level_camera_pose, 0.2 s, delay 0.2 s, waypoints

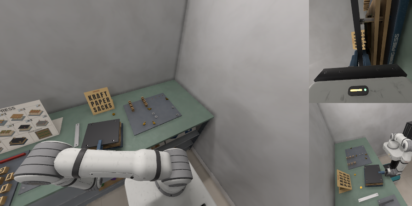R -368 695 302, -19 0 98, 1 100 0, 12. Base. Camera 1644, 0 71 70, 100 0 0
R408674326481500598501600500012 B500500500

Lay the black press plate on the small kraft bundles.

R408676325481504598502600496018
